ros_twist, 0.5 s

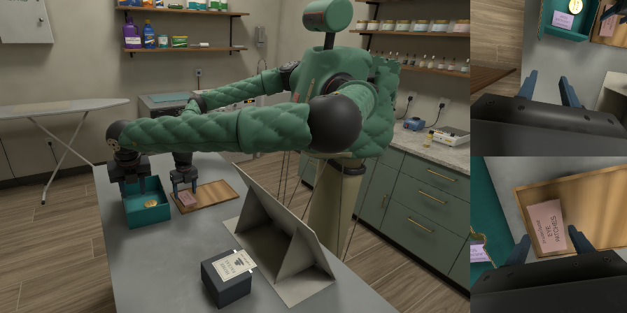R 699 43 44, 0 0 -100, -96 -28 0, 73. L 877 303 250, 3 -24 -97, -99 -14 0, 43. Base. Camera 782 1048 715, -26 -86 -44, -96 28 3

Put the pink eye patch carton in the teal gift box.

right_twist: {linear: {x: -0.001, y: 0.001, z: -0.031}, angular: {x: -0.01, y: 0.01, z: 0.00}}
right_gripper: {position: 0.073}
left_twist: {linear: {x: -0.001, y: 0.000, z: 0.000}, angular: {x: 0.00, y: 0.00, z: 0.00}}
left_gripper: {position: 0.043}
cmd_vel: {linear: {x: 0.000, y: 0.000}, angular: {z: 0.000}}
